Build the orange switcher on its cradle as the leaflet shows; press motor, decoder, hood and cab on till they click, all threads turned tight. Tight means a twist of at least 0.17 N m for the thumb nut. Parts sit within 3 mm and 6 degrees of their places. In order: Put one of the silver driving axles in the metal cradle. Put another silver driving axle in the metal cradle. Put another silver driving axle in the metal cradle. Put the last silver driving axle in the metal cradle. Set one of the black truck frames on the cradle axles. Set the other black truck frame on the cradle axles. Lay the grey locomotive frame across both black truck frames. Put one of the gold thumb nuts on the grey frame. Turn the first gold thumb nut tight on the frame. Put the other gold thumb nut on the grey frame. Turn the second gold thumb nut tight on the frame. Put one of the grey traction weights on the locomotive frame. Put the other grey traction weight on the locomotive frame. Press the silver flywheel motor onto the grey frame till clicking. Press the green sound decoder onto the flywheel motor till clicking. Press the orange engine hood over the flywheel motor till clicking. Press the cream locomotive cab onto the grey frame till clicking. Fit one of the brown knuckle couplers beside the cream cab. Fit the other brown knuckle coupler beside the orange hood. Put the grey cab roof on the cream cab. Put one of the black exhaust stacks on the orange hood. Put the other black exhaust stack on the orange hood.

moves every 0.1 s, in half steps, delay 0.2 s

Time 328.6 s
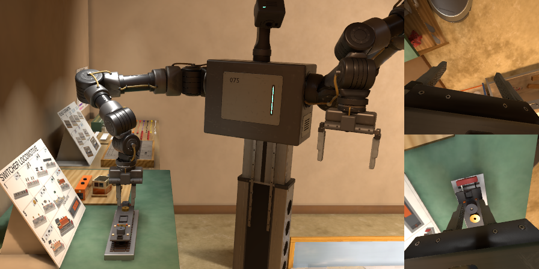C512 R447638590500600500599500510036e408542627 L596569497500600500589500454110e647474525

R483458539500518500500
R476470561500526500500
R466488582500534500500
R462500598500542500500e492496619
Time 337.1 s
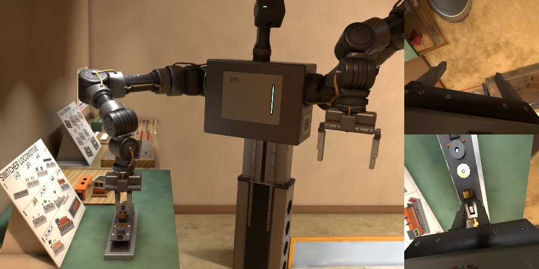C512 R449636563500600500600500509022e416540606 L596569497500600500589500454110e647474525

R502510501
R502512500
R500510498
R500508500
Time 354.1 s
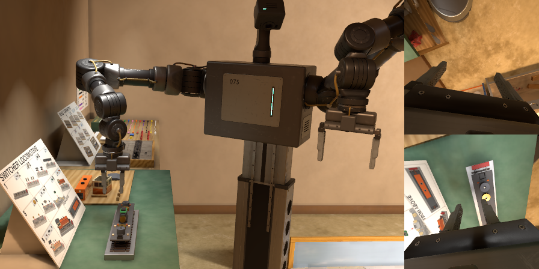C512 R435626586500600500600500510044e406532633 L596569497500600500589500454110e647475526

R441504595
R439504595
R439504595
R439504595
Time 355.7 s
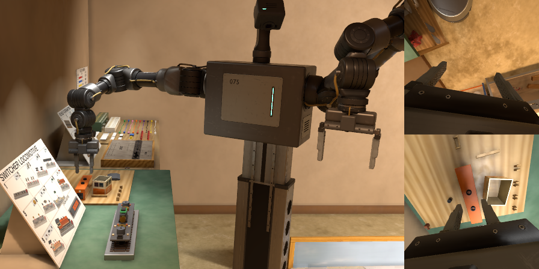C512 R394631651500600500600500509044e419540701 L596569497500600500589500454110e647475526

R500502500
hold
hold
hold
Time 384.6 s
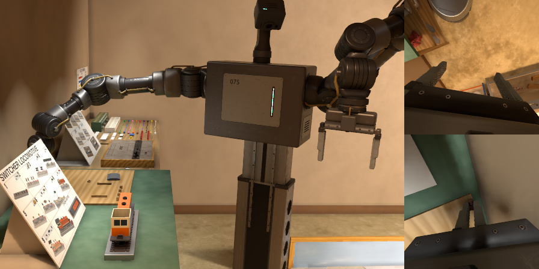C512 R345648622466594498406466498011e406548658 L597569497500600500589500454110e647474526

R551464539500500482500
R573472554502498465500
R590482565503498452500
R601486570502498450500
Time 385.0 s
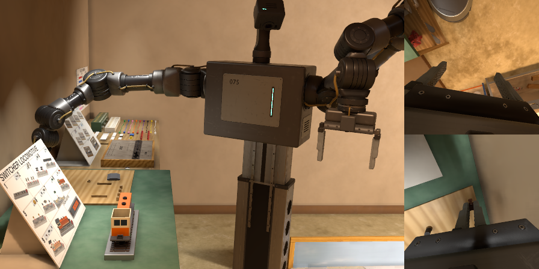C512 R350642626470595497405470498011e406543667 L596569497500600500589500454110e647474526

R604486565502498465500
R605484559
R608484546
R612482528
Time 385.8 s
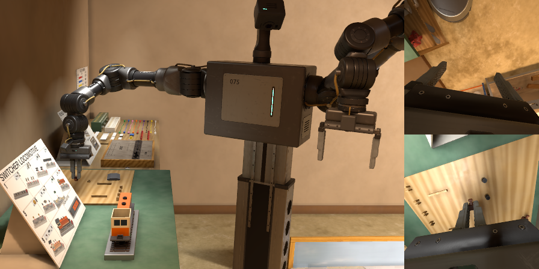C512 R393634644499600498400499495011e416538695 L597569497500600500589500454110e647474526

R583484418500498498500
R572484408
R562486401e463500400
R556486398e464494387
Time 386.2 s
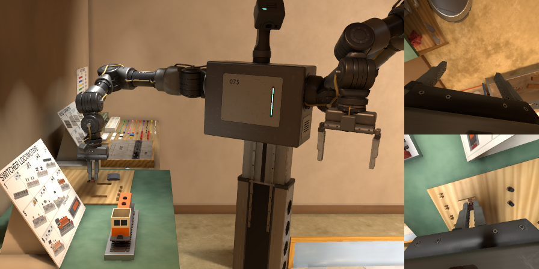C512 R409632633500600498400499494011e413539689 L596569497500600500589500454110e647474526

R551486395500498500500
R549484396
R550484391
R546486392500498498500e498482371 Le502500500
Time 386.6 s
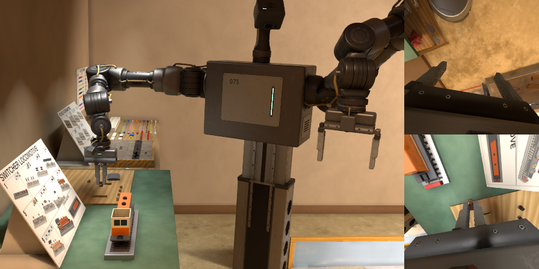C512 R421629613500600499400500493011e406538668 L596569497500600500589500454110e647474526

R544486393e507476375
R542484393500498500500e516466373
R544486393e523468375
R542484391
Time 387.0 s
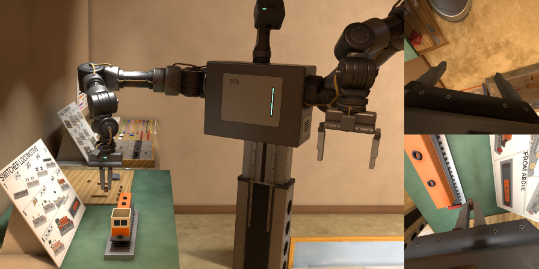C512 R430626591501600499400500492011e405535642 L596569497500600500589500454110e647474526

R542484391498498500500
R542486391
R542486391
R540486394500498500500e556474400
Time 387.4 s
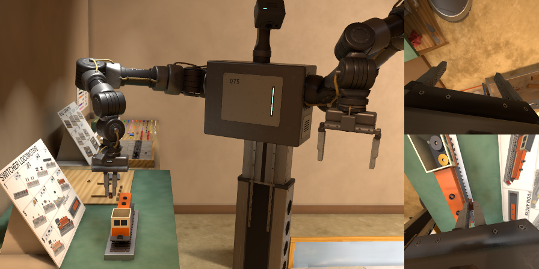C512 R438623569500600499400500491011e411530618 L596569497500600500589500454110e647474526

R540484394e561472405
R537484396e567480410
R532496410
R525508426
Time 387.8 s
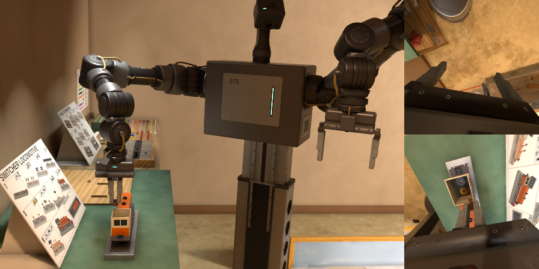C512 R448620544501600499400500490011e425526593 L596569497500600500589500454110e647474526

R519520450
R509526471
R505524486
R503518495
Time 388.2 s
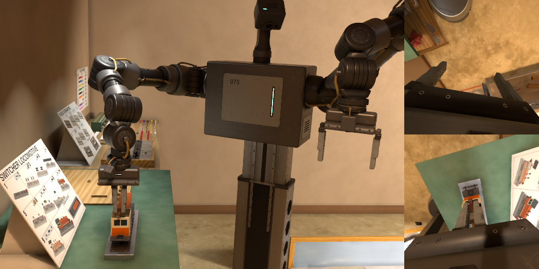C512 R452621531500600499400500490011e432528584 L597569497500600500589500454110e647474526

R500510500
hold
R499502502
hold
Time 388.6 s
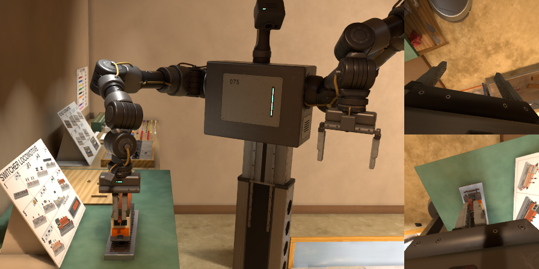C512 R453625529500600499401500490011e434531582 L596569497500600500589500454110e647474526

hold
hold
R500494500
R500486502
R498482509
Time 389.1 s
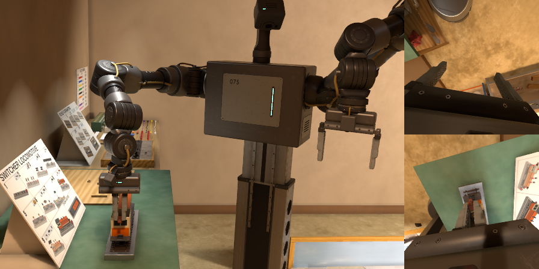C512 R453625529500600499401500490011e434531583 L596569497500600500589500454110e647474526

R496482519
R494486536
R492494551
R492504560
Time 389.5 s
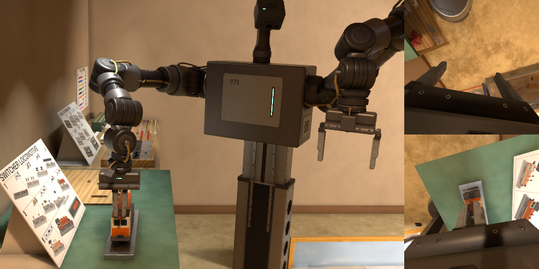C512 R452622532500600498401500490011e431528586 L596569497500600500589500454110e647474526

R491510558
R492512545
R495512530
R498512517
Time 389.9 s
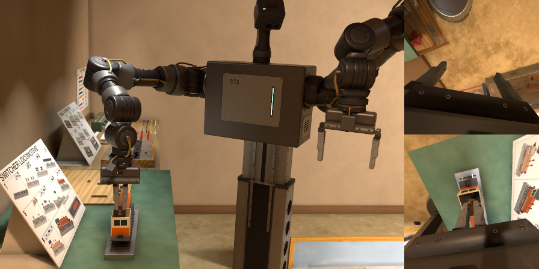C512 R451622542500600498400500490011e425528592 L596569497500600500589500454110e647475526

R498510509
R499506504
hold
R500502500
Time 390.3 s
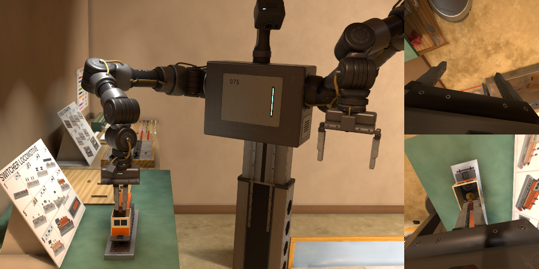C512 R450625546500600499401500490011e423530595 L596569497500600500589500454110e647475526

hold
R500500500
hold
hold
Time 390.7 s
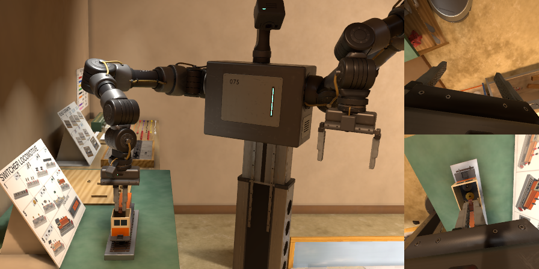C512 R450625546500600499401500490011e423530595 L596569497500600500589500454110e647474526

R500492500
R500484498
R502476489
R505474478
R509478459
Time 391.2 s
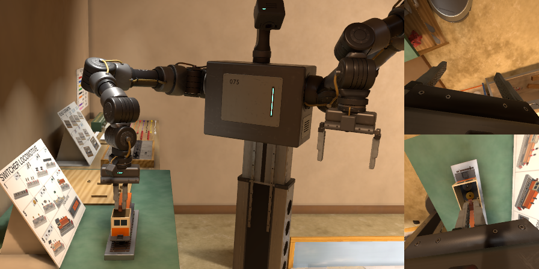C512 R450623546500600499401500490011e423529595 L596569497500600500589500454110e647474526

R511486444
R509500436
R508512440
R508520457
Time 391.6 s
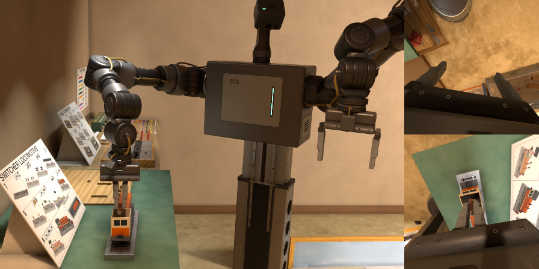C512 R452620536500600499400500490011e429527588 L596569497500600500589500454110e647474526

R504522474
R502520489
R500514498
R500508500
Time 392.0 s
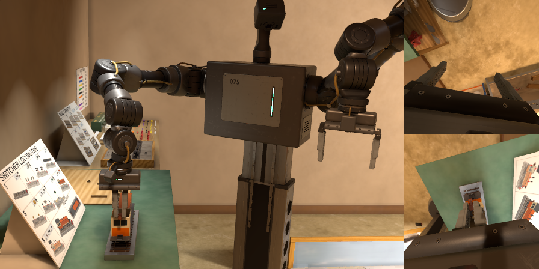C512 R453624529500600499401500490011e433530583 L596569497500600500589500454110e647474526

R500504500
R500502500
hold
hold
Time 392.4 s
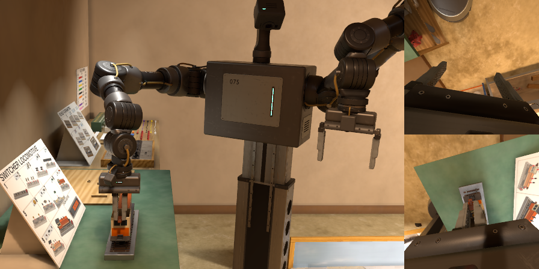C512 R453625529500600499401500490011e434531582 L596569497500600500589500454110e647474526

R500514502
R500530502e501510496
R499544504e503518495
R499544502e501528496
R499538504e500530500
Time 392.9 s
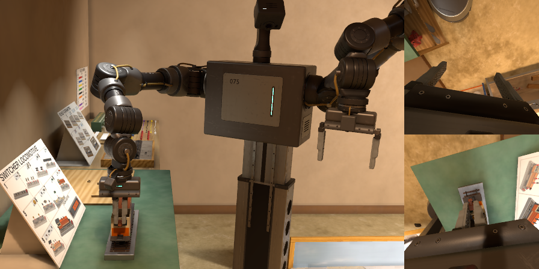C512 R453629529500600499401500490011e434533582 L596569497500600500589500454110e647474526

R500524500e501518498
R500518502
R500512500
R500508500
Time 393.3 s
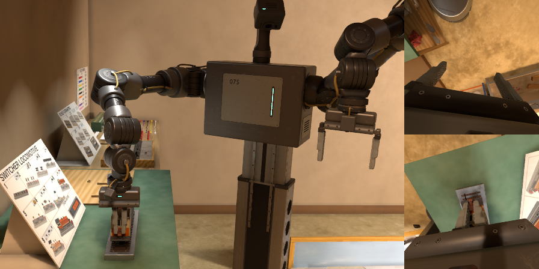C512 R453636530500600499401500490011e434538582 L596569497500600500589500454110e647474526

R500506500
R500504500
hold
hold
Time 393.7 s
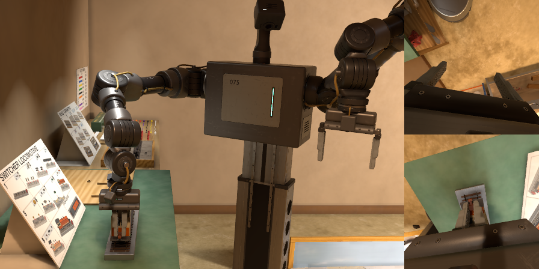C512 R453638530500600499401500490011e435539581 L596569497500600500589500454110e647475526

R500502500500500500511
hold
hold
hold
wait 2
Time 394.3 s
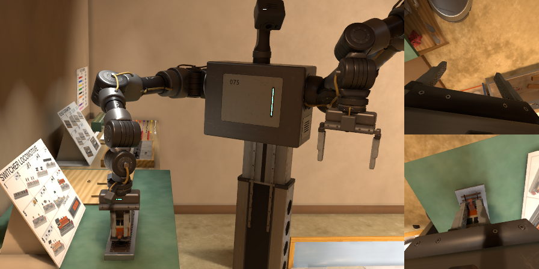C512 R453638530500600499401500490022e435539581 L596569497500600500589500454110e647475526

R500490500
R500478500
R500454500
R500434502500500500506
R498418507
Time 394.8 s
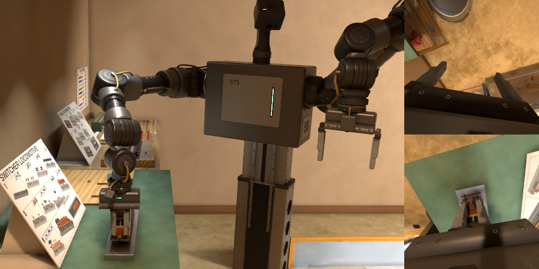C512 R453636530500600499401500490022e434538582 L596569497500600500589500454110e647475526

R494416518
R488430536500504500500
R479454557500506500500
R470478579500508500500
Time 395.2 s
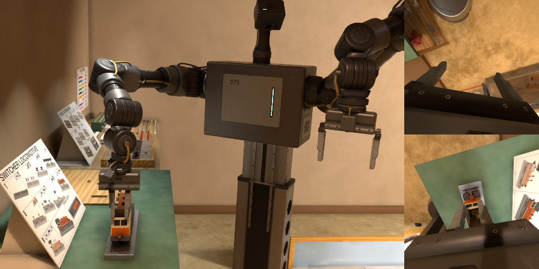C512 R452621531500600498400500490028e432528585 L596569497500600500589500454110e647475526

R463494595502508500500
R460504606502508500500e441496588
R460508608502510500500e445498594
R462508608500510498500e450504599
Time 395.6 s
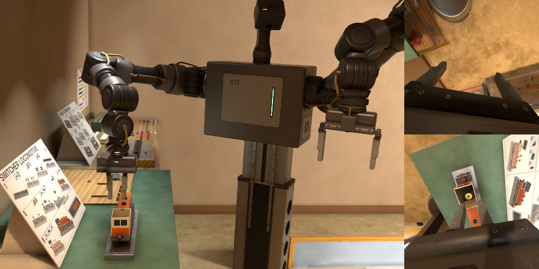C512 R447615546500600498400500495028e422524598 L596569497500600500589500454110e647475526

R462508608502510500500
R458508609500510500500
R458508609500510500500
R458508607502510500500
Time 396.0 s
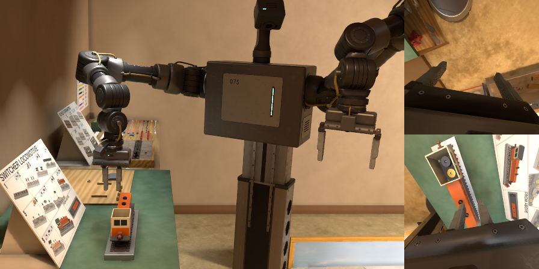C512 R439617567500600498400500502028e411525618 L596569497500600500589500454110e647474526

R456508607502510500500
R456510605502508500500
R456510605500508500500
R453510604500510500500
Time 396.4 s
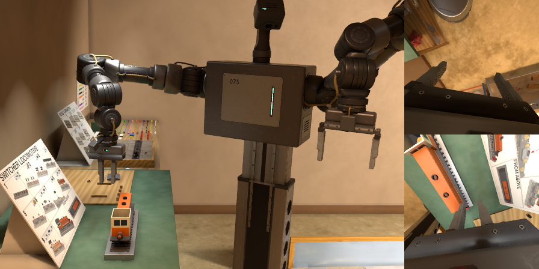C512 R430618589500600498400500509028e405528641 L596569497500600500589500454110e647474526

R451512604500510500500
R448516601500510500500
R446518600502510500500
R443520596502510500500
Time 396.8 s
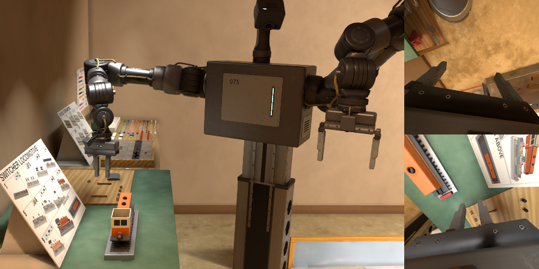C512 R421620610500600498401501515028e406533667 L596569497500600500589500454110e647474526

R438522593500510502500
R431520591500510502500
R427514588500510502500
R421508583500510500500
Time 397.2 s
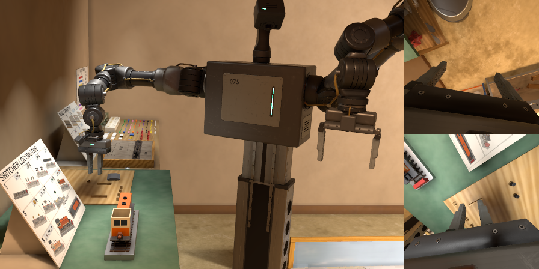C512 R409624630500600498402501522028e412538688 L596569497500600500589500454110e647474526

R416504576500510500500e519496537
R410502571500510502500
R405500566503510503500
R400498561505508513500
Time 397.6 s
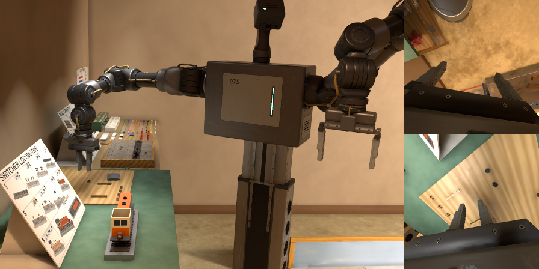C512 R394627647501600498404501529028e418540700 L596569497500600500589500454110e647474526

R395500558510508524500
R388498556518508541500
R386498554522508550500
R396504546518506539500
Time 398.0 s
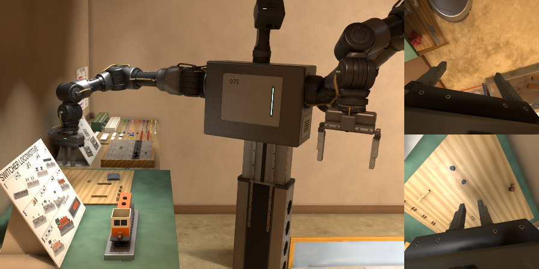C512 R371627662490599503407490535028e419538700 L596569497500600500589500454110e647474526

R410516538509506520500
R432534527
R454548515
R477552506
